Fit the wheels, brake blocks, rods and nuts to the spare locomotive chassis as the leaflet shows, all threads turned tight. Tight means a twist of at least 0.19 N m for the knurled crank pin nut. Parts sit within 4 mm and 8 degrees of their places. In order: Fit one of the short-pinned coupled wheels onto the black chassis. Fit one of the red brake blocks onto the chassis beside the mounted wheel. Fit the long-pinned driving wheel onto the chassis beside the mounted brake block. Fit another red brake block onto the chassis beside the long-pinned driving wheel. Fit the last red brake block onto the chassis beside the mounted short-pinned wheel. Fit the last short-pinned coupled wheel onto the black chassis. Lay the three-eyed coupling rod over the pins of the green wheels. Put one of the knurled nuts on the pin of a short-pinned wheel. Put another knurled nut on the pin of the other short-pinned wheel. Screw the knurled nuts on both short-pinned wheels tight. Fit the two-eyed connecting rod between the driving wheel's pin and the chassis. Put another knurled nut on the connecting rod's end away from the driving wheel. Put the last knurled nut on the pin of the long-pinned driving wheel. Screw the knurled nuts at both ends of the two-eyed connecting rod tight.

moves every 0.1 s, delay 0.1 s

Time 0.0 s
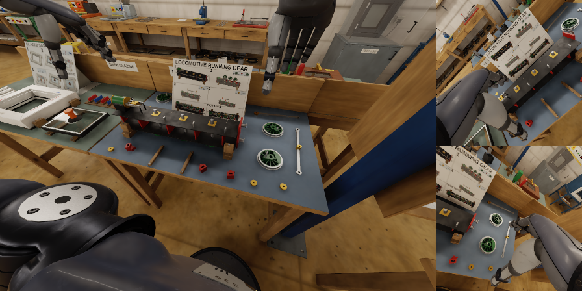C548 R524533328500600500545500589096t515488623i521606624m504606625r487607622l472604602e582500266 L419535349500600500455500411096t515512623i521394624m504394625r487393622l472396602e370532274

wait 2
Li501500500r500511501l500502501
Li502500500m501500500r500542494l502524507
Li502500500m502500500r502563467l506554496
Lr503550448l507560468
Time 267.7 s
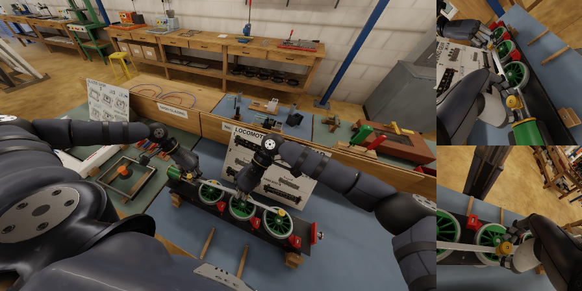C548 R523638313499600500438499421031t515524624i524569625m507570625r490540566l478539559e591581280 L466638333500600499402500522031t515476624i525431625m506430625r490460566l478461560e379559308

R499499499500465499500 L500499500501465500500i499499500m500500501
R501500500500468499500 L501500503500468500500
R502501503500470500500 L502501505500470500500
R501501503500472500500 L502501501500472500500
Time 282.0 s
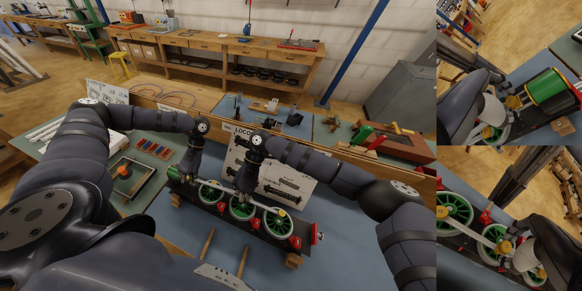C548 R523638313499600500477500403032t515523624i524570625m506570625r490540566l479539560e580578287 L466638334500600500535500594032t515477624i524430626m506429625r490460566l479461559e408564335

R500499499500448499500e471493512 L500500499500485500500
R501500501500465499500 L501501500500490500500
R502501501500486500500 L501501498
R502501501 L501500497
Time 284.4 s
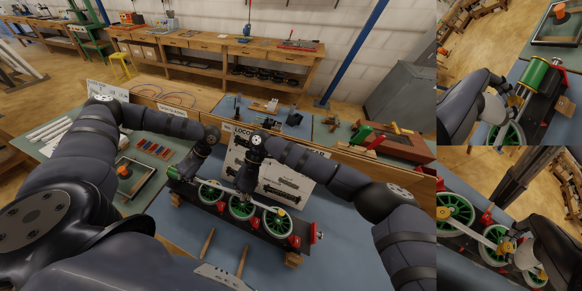C548 R524638313500600500458500409016t509532624i524561625m507564626r490541557l479541552e585582283 L467638333501600500584499554016t518469624i524437625m506440623r490459557l479459552e417563340

Rt503510498i499496499m499494498r500501500 L498499499t500486496i498507498m500504498
Rt497500500i499500500m500501500r501499500 Lt500501500i499499500m501500500r501500501l500500501
Rt497499499i500501500m500502500l500499500 Lt501502500i499497500m501498500r500501501l500501501
Rt498498499i500503500m500503500 Lt500502499i499496500m500497500
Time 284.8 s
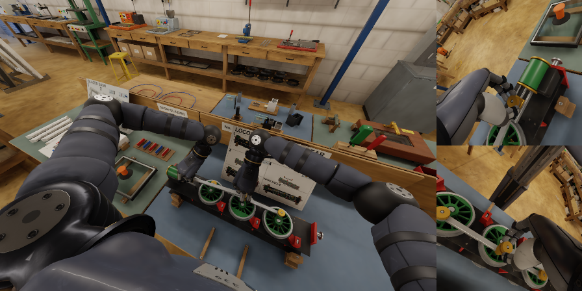C548 R524638313500600500459500409018t510530624i524562625m506565626r490542557l478541551e585582283 L467638333501600500584499554018t518471624i524437625m506440623r491459557l478458551e417563340

Rt500497500i500504500m500504500 Lt500502499i499495500m500496500
Rt502492500i500508500m500506500r500499502l500500502 Lt498504500m500494501r500500502l500500502
Rt504494500m500503499r499501505l501499505 Lt497504500m500494501r500500506
Rt504497500i500503500r499500505 Lt497502501i500499501l501502505
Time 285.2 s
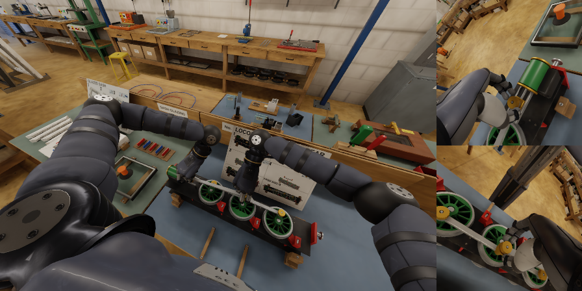C548 R524638313500600500458500409031t510524624i524569625m507571626r491540558l478540552e585582283 L466638333501600500584500554029t518476624i523431625m506434624r491460559l478459553e417563340

Rt504500500 Lm500497501r500501503l500501503
R500500500500499500500r500500502l500500502 L501500500500499500500r500500502l500500503
R500500500500482500500r500500502 L500500500500482500500r500500502l500500502
R500500500500460500500r500500502l500500502e474489516 L500500500500460500500r499500503l501501503e483500492
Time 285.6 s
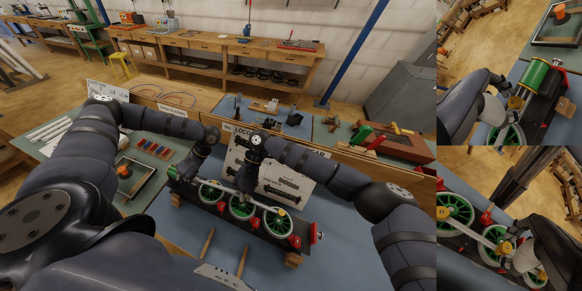C548 R524638313500600500462500407033t515523624i524570625m506570625r490540563l479539557e583581285 L467638333501600500582499558032t515477625i523430626m506430625r491460564l478460557e416564340

R498500500500449500500r500500502l500500502 L498500500500449500500
R498500500500448499500r500500502 L498500501500448499500r500500501
R499499500500464499500 L499500500499464499500
R500499499r500500501 L501500499500486500500
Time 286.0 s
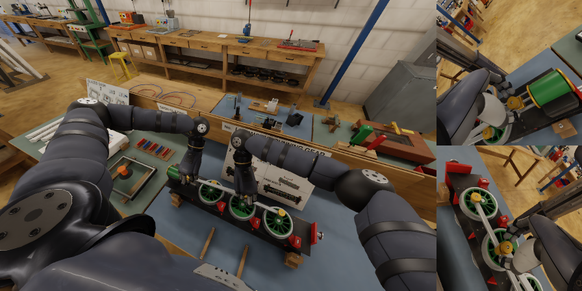C548 R524638313500600500526500404033t515523624i524570625m506570625r490540565l478539559e574577289 L467638333500600500530499596032t515477625i523430626m506430625r490460566l479461560e408564335

R502500499500498500500
hold
R500500501 L501500500
Rt500505500i500494500m500494500 Lt500493500i501507500m500506501
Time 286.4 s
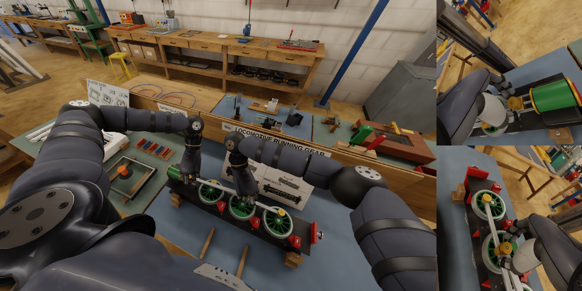C548 R523638313500600500538500408033t515523624i524570625m506570625r490540566l478539559e571577291 L466638333500600501517499598032t515477625i523430626m506430625r490460566l479461560e405564334

Rt500511500i500489500m500488500 Lt500487500m500511501
Ri500489500 Lt500489500i500507500m500511500
Rt500503501i499500500m500499500 Lt500501499i500506499
Rt501510497i498495498m499495497r500500499 Lt501487496i499506498m500504497r500500499l500500499
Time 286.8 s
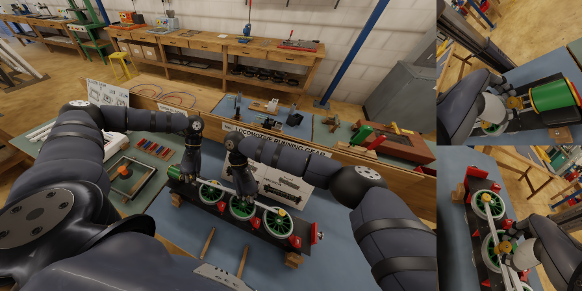C548 R523638313500600500538500408019t515529625i525564626m507563626r490540566l478539559e572577290 L467638333501600501518499598020t515472626i524437626m506438626r490460566l479461560e406564334

Rt503526489i497488495m499488493r500500497l501500498 L500500499t502474491i498511496m500509495r500500497l500500498
Rt505537481i497481492m499482490 Lt503464485i497514494m499513493l501500497
Ri497481492m499482491r500500497l501500497 Lt504462483i497516494m499514493r500500497
R501500499500508500500t504536482i497478492m499480491r500500497e504498499 L500499498500509500500r500500497l501499497e506497504
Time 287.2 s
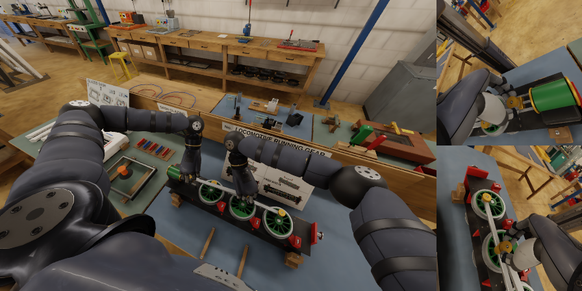C548 R523638313500600500538500407017t515532623i523563625m506563625r490540563l479539558e572577290 L467638333500600501518499598016t516471625i524439625m506440625r490460564l479461558e405564334

R501499499500529500500t504534483i497479492l500500498 L500499498500530500500t503464484i497517493r500500497
R501500499501547500500t503527488i498483494m501486494r500500497l500500498e525504490 L500499498500547500500t502466485m500513493r500500497l500500498
R500500499501553501500t506528488i497484494m502485493l500501498e533500487 L500499498500553501500t500468487i498516494m500512494r500500497l500500498
R500500499500545501500t510530487i496483494m502484493r500501497l500501498 L500499499500546501500t497469487m500509495l500500498
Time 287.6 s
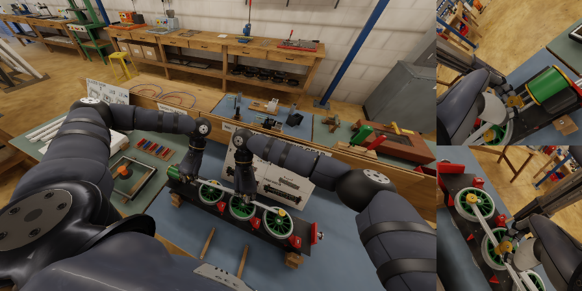C548 R523638314501600500499500400014t510533623i525561625m503562625r490540560l479540555e577578288 L467638333501600500554499584016t520470624i523437626m505442624r491460560l479460555e412564337

R499500500500524500500t513532486i495484494m501482492l500501498 L498499500500525501500t496471488m500506497r500499498l500499498
R498500500500507500500t516531487i496485494r500501498l500501498 Lt492473489
Rt517529488i497485494m498483493 L498499500500501500500t491474489r499499498l500499499
R501499500501500500500t517528489i497485494m497485493r499501499l500501499 Li498516494m501506497r499499499l500499499
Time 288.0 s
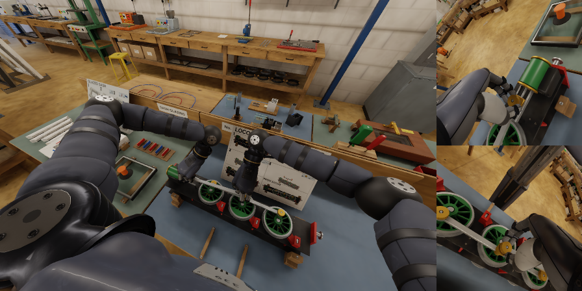C548 R523638313500600499459499409013t506533622i524561625m508562625r490541557l478541552e585579285 L467638333500600500584500554015t522469624i524437626m505443624r491460558l479460552e417564340

R501499500t516526489i496486494m498486494 Lt491474489
Rt517525490m499488494r500501499
Rt510516495i498491497m499492497 Lt495484495i498509497m500505498
Rt501503500i500498500m500499500r500499500 Lt500497500i499501500m500501500
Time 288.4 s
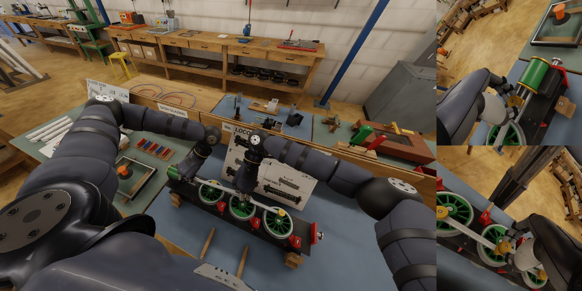C548 R523638313500600500458500409014t509533623i524562625m506561625r490542556l478542551e585579284 L467638333500600500584500554016t519470624i524438625m506441624r490459557l478459551e418564340

Rt498499500i501500500m501501500r500499501 Lt502501500i500498500m499499500
Rt499498500i500501500m500503500 Lt502501500i500497500m500498500
Rt500497499i500503499m500503499 Lt500502499i500496500m500496500
Rt502494500i500506500m500506500r500500501l500499501 Lt499504499i500494500m500493500r500500501l500501501
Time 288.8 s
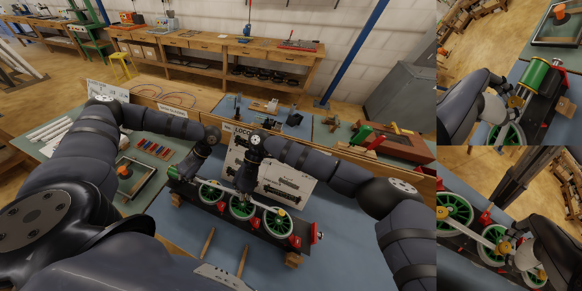C548 R523638314500600500458500409019t507530623i525564626m506564625r490541557l478542551e585579285 L467638333500600500584500554021t520473625i524435626m505439624r490459557l478459551e417564340

Rt504493501i499507500m500508500r500499504l500498504 Lt497505500i500495500m500492501r500501504l500500503
Rt505495501i499504500m500505500l501498505 Lt496503500m501494501l500501503
Rt505498501r500501505l501499503 Lm501496500r500500506l501503504
Ri499500500r500500505l500500502 Lt498499500r500500505l501502503
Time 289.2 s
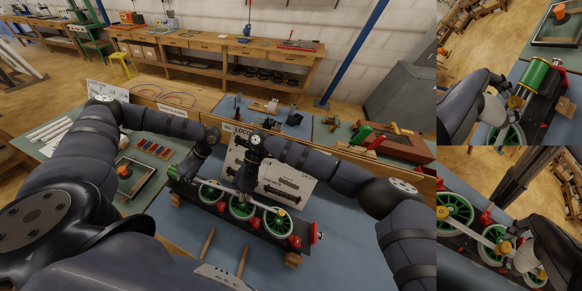C548 R523638314500600500458500409032t512524624i524570625m506571625r490540561l478540555e585579284 L467638333500600500584500554032t517477624i524430626m506431625r490460561l478460554e417564340

R500500500500492500500r500500504l500500502 L500500500500491500500m500499500r500500504l501501503
R500501500500471500500t501500500e480493512 L500500500500471500500e488499494
R499500500500453500500t501500500r500500501l500500502 L499500500500454500500t499500500r500500501l500500502
R498499500500447499500 L499500501500447499500r500500501
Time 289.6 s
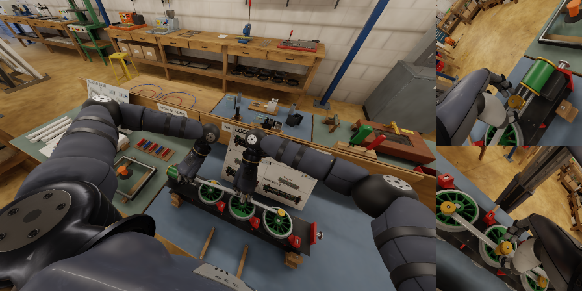C548 R523638314500600500477500403032t514523624i524570625m506571625r490540565l478540557e581577287 L466638333500600500572500570032t516477624i524430626m506430625r490460565l479461558e415564339

R499499500500455499500e476488511 L498500500500454499500
R501500499500476500500 L499500499500476500500
R503500499500493500500l501499501
L503500500500499500500
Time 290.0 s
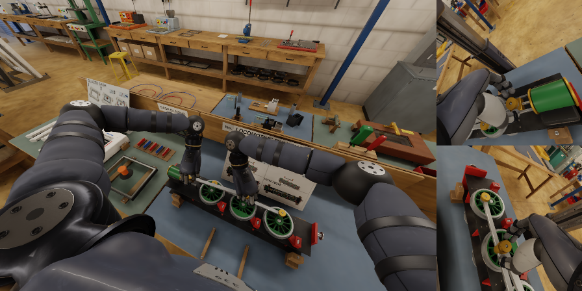C548 R524638313500600500538500408033t515523624i524570625m506571625r490540566l478540559e573573291 L467638333500600500518500598032t515477624i524430626m506430625r490460566l479461559e407564334

hold
L499500500
Rt500506500i500494500m500494500 Lt500493500i500508500m500507500
Rt500511500i500488500m500489500 Lt500488500i500512500m500512500
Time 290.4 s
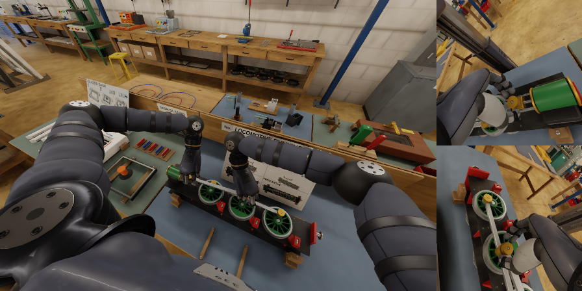C548 R524638313500600500538500408032t515523624i524570625m506571625r490540566l479539560e572573291 L467638333500600500517500599032t515477624i524430626m506430625r490460566l479461559e405564334

Rt500511500m500489500 Lt500496499i500503499m500501499
Rt501507498i499497499m500498499 Lt502486496i499504498m500502498r500500498l500499499
Rt503523491i498492496m500493495r500500498l500500498 Lt503473489i498509495m500508495r500500497l501499498
Rt505536483i497485493m499486492r500500497 Lt504462482i497516493m499515493r500500497l501499497
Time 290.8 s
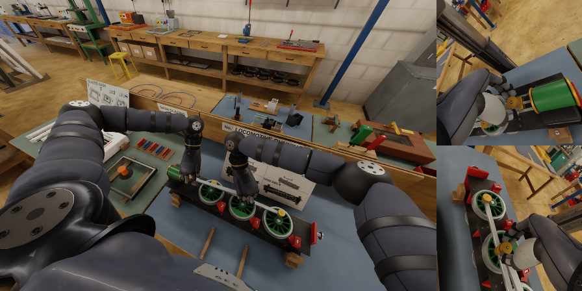C548 R524638313500600500538500408019t514529625i524562626m506563626r490540566l479539560e572573291 L466638333500600501517499599021t515472624i524437625m506436624r490460566l478461559e405564334

R500500499500509500500t505537482i498483493m499483492l501500497 L500499498499509500500r500500497
R500499498500529500500t505535483i497481493m499482492r500500497 L500499497500530500500t506463482i497518493m499516493r500500497l500500498e519499511
R500499498500546500500i497482493m500481492r500500497l501501497 L501499496500547500500r500500497l500500498
R500499498500553501500t507536482i496482493m501480491e533510484 L500499497500554501500i498519493r500500497l500500498
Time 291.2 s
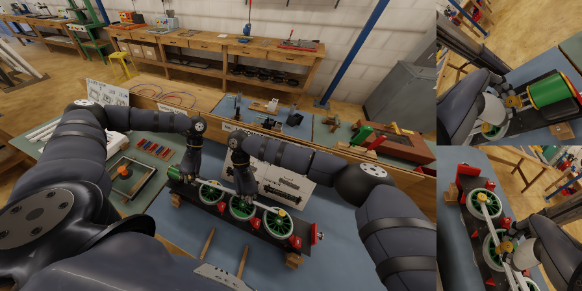C548 R524638314501600500510500400015t512533623i524561625m504565624r490540562l479539556e577576288 L467638333501600500545499589015t519469623i523437624m505440623r490460561l479460555e412564337

R498499498501546501500t511536482r500500497l500500498 L499499498500546500500t498464482i498520492m501511494r500499497l500499498
R497499499501525500500t515535483i497485494l500500498 L498499499500525500500t493465483i497522491m501509495r500499497l500499498
R497499500t518533485i497487495m496479490r499501497l500500498 Lt489467484l500499498
Rt520532485i497489495l500501498 L497498500500502500500
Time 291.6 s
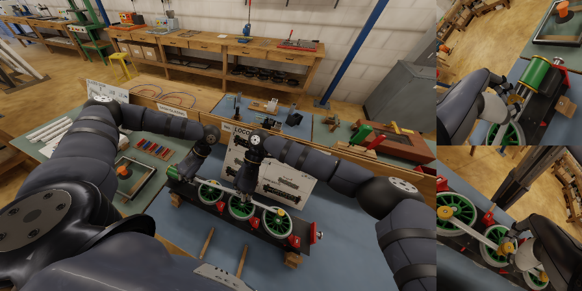C548 R524638313500600500458500409013t504534622i524558624m510565625r491540559l479539553e585578285 L466638333501600500584500555011t528466622i523436625m505443622r490459558l478459552e416564340

Rt521531486m497480490 Lt486467484i498523491m501508496r500499499l500499499
Rt512520493i498492497m500488495 Lt496480492i499514495m500505497
Rt499504499i500497500m501498500r500500501l500499501 Lt498496499i500502499m500501499r500500501l500500501
Rt496500499i500499499m501502500 Lt500501500i499499500m500499500r500501501l500501501
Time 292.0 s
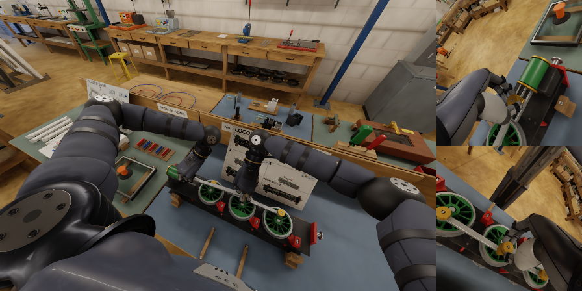C548 R524638313500600500458500409016t507532623i524560625m507565625r490541557l479540552e585578284 L467638333501600500584500554012t528466623i523436625m505443622r490458557l478458551e417564340

Rt497499499i500501499m501503500 Lt499502500i499497500m500497500
Rt499498499i500503499m501504499 Lt499502500i499496500m500496500
Rt501493500i500506500m500506500r500499501l501500501 Lt497506500i500494500m500493500r500500501l501500501
Rt506492501i499508501m499503500r500500502l501499502 L500500500t492507501i501497501m501491502r500501503
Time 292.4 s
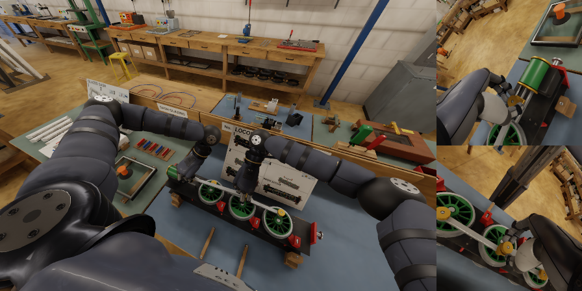C548 R524638314500600500458500409020t504530622i525563624m508568625r490541558l478539553e585578284 L466638333500600500584500554019t528470623i522433625m504440623r490459558l478459552e417564340

Rt508494502i499507501m499500500r500500502l500500505 Lt489506501i501499500r500500506l501502503
R501500500500492500500t507498502i499503501m499499500r500501504l500500504 L501500499500491500500i501501500r500500505l501503503
R501500500500471500500t505500501r500500504 L500500499500470500500t495501500m501498501l501502503e489500495
R499500500500453500500r500501503l501500502 L499500500500453500500t498500500i501500500r500500502l500500502
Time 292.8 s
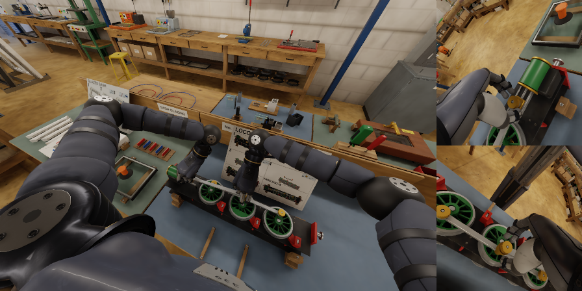C548 R524638314500600500463500407033t512523624i524571625m507571625r490541561l478539557e584578285 L467638333501600500581500558031t518477624i523430625m505431624r490460563l479461555e416564340

R498500500500447499500t502500500r500500502e468487516 L498500501500447500500r500500502l500500502
R498499500500454499500r500500502 L498500500500455500500t499500500
R500499500500475499500l500500501 L500499500500476499500l500500502
Rr500499501 Lm500499500
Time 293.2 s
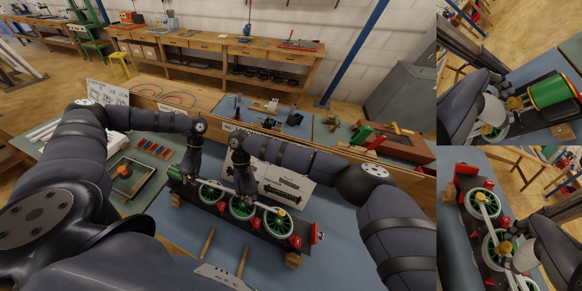C548 R524638313500600500536500407033t515523624i523570625m506571625r490541565l479539559e573573291 L467638333500600500519500598032t516477624i524430625m506430625r491460566l479462558e406564334

L503499499l500499501
R502500500
Rt500507500i500493500m500494500 Lt500494500i500506500m500507500
Rt500512500i500488500m500489500 Lt500489500i500512500m500512500
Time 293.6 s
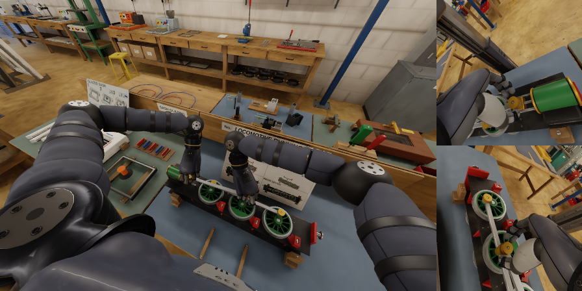C548 R523638314500600500538500407032t515523624i523570625m506570625r490540566l479539560e571573291 L466638333501600500518500598032t515477624i524430625m506430625r491460566l479461559e404564334

Rt500507500i500494500m500494500 Lt500489500
Rt501512496i499495498m500495498r500500499l500500499 Lt501494498i499500499m500500499
Rt503527489i498488495m499489494r500500497l501500497 Lt503480493i498504497m500504496r500500498l500500498
Rt505538481i497482492m499483491 Lt504466485i497512494m499511493r500500497
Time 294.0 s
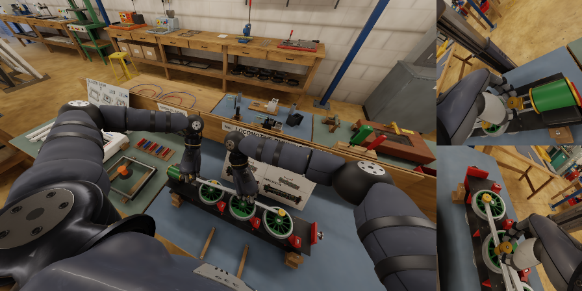C548 R524638314500600500538500407019t515530625i524563626m506564625r490540566l479539560e572573291 L467638333501600500518499598020t515473625i524438626m506438626r491460566l479461559e405564334

R500499499500508500500r500500497l501501497 L499500498500508501500t504464483i498516494m499513493l501500497
R500499498500529500500t506537481i497480492m499481491r500500497l501500497 L499499497500529501500t505463483i498519493m499516493r500500497e518496511
R500499498500547501500t506537482l500500498 L500499497500547500500i497520493m500516493r500500497l501499498
R500499498500553501500t509537482i497481493m499480491r500500497l500500498e532509485 L500499497500554500500t504463482i497518493l500500498
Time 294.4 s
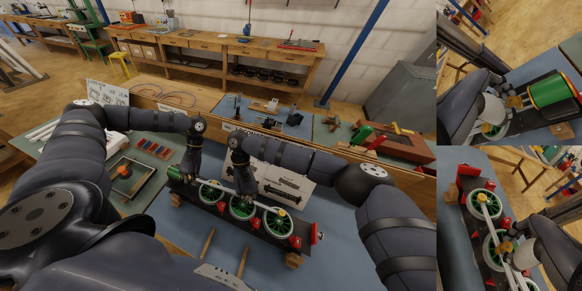C548 R524638313501600500510500400015t510533623i524561625m506565625r490540561l479539555e578576288 L467638333501600500545499589015t517469624i524438625m505440623r491460562l479461556e412563337

R498499498500546500500t513536482i497484493m500479490l500500498 L499499498500546501500t499464482i497520492r499500497l500500498
R496499499500525500500t517534484i497487495m500479490r500501497l500501498 L498499499500525501500t494465483i497522491m500511494l500500498
Rt518533485i497490496m500479490l500501498 L497499500500508500500t490467484m500509495r500499497l500499498
Rt519531486i497492497 Lt488469485r500499498l500499498
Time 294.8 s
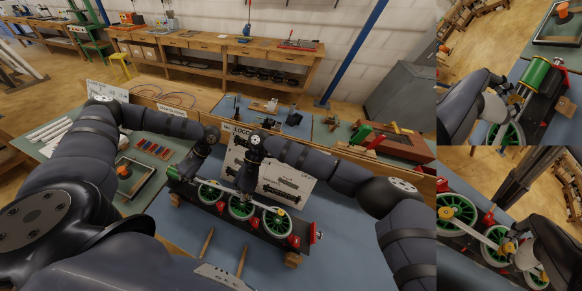C548 R524638313501600499459500409013t504534622i524556623m506566625r490540558l479540553e584578285 L466638333500600500583500555011t527466623i525436625m505443623r490460559l479461554e416564340

Rt519530487m499480491r499501499l500501499 Lt487470485i497521491
Rt511519494i498492497m498488495r500501499 Lt496482493i498513495m501505497
R498499500t500504499i500497499m499498499r500500501l500500501 Lt498496499i499502499m500501499r500500501l500500501
Rt498499499i500499499m500502500r500499501l500499501 Lt500501500i499498500m500499500
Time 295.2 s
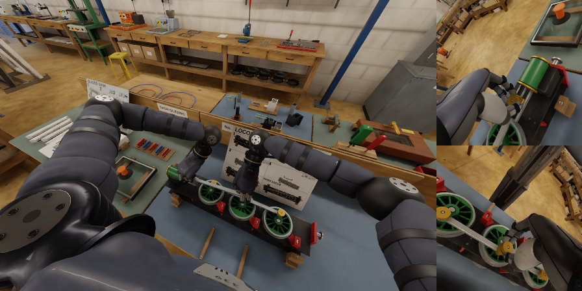C548 R524638313500600499458499409015t508533623i524561625m507565625r490541557l478541551e585578284 L467638333500600500584500554012t526467623i525437625m504443623r490459557l479460552e417564340

Rt498498499i500501499m500503500 Lt500502500i500497500m500497500
Rt499497500i500502500m500504500 Lt499502499i500496500m500496500
Rt501493500i500505500m500506500r500500501l501500501 Lt497505500i500494500m500492501r500501501l500501501
Rt505491501i500510501m500506500r500500502l500500503 Lt492509501m501487502r500501504l501501504
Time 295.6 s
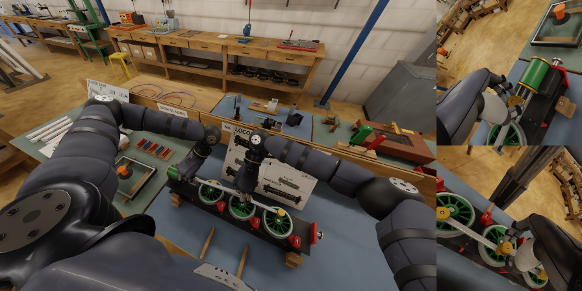C548 R524638314500600500458500409022t505529623i525563625m507569625r490540558l478540553e585578285 L467638333500600500584500554020t527471623i524432625m504440623r490459558l478460553e417564340

Rt507493501i499511500m499502500r500501505l500500503 Lt489510501
Rt506497501i499505500r500500504 Lt492505501m502494501r500501503l500500504
Rt504499501i499501500r500500504l501500502 Lt496501500r500500502
Rt503500501 L500499500r500500502l500500502
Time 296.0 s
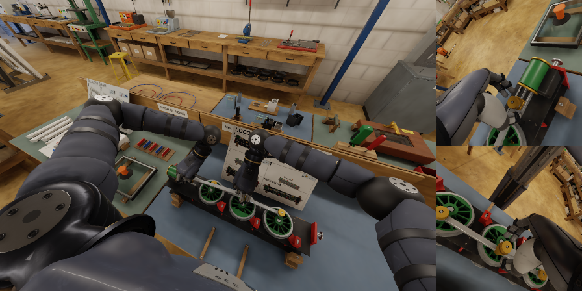C548 R524638314500600500458500409037t512521624i524573625m506573625r490541562l478540556e585578285 L467638333500600500584500554037t517480624i524428625m505428625r490461562l479461557e417563340

R500498500r500500502l500500502 L500498500t499499500r500500502
R500493499500501500500t501493500i500507500m500507500r500500502l500500502 L500493500500499500500t499506500i500492500m500492500r500500502
R501483498500505500500t500488500i500512500m500512500 L499484499500497500500t499511500i500487500m500488500l500500501
R503476495501514500500i500510500 L496478498500489500500r500499501
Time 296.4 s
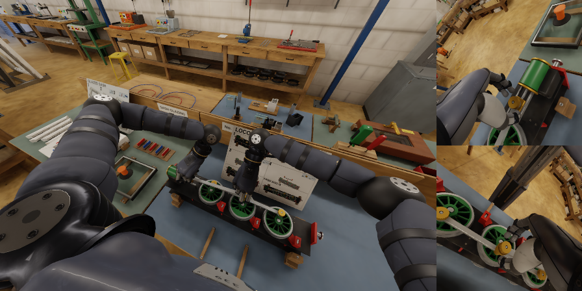C548 R523636313500600500457500410044t515518625i524577625m506576625r490540565l478540558e587577284 L467636333500600500583500555044t515482624i524424625m506424625r490461565l478461559e416562340

R506477490501529500500t500494500l500499501e535492481 L492480498500473500500t500506500
R509480485500542500500e546494470 L489485498500461500500m500498500e472492484
R509482484500547501500e547494463 L487487497500457500500e466493481
R509482484500547501500l501500500e544492460 L487486497500457500500e464495476
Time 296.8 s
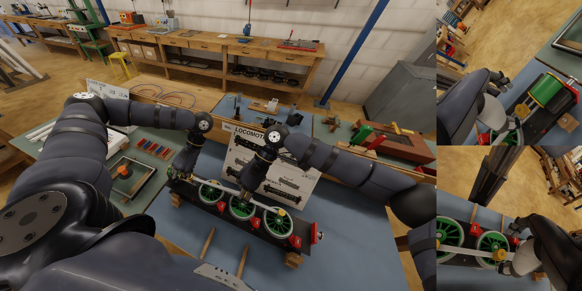C548 R526626309501600501419501441060t515509625i524584625m506584625r490540566l478539559e605574272 L463627332500600500551499586060t515490624i524416625m506416625r490460566l478461560e404559333

R509481483500547501500e539489459 L486487497499457500500e463496473
R508481484500546501500e534485460 L486487497499457500500e463495469
R507483485499544501500 L487487497500459500500
R507484485499543501500 L488487498500460500500
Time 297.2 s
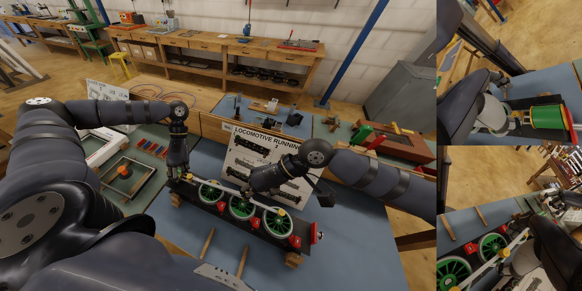C548 R530619303500600501400500499060t515509625i524584625m506584625r490540566l479539559e617569259 L457622331500600500496500600060t515491624i524415625m506416625r490460566l478461560e392557324

R507484485499542500500 L488488498500460500500
R507484486500539500500 L488488497500460500500
R505488490500531500500 L487487497500458500500
R503492494500521501500 L487487498500457499500
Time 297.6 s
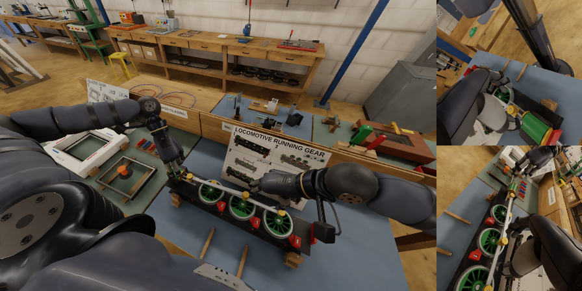C548 R533611296500600501422500562060t515509625i524584625m506584625r490540566l479539559e625563246 L451616330500600500432500573060t515491624i524415625m506416625r490460566l478461560e375556301

R502496497500511501500 L488488498500459499500
L489489498500463500500e485501454
L492491498500472500500e491503464
L495494499500482500500e495502477
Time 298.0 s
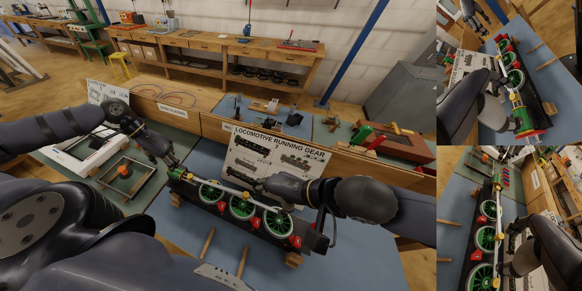C548 R534609295499600501432499573060t515509625i524584625m506584625r490540566l479539559e626563245 L446610329501600500403500522060t515491624i524415625m506416625r490460566l478461560e368555281

R500500501 L497497500500491500500
hold
hold
hold
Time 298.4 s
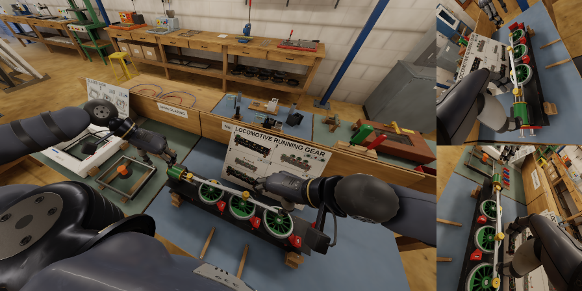C548 R534609295500600501432499573060t515509625i524584625m506584625r490540566l479539559e625563245 L445609329501600501401501510060t515491624i524415625m506416625r490460566l478461560e367555278

hold
hold
R500500499
R500500499
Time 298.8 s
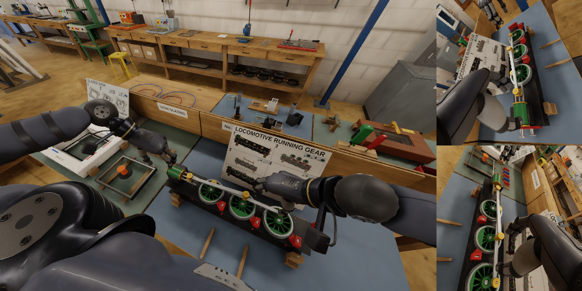C548 R534609295500600501431499573060t515509625i524584625m506584625r490540566l479539559e625563246 L445609329501600501401501511060t515491624i524415625m506416625r490460566l478461560e367555278

hold
hold
hold
hold
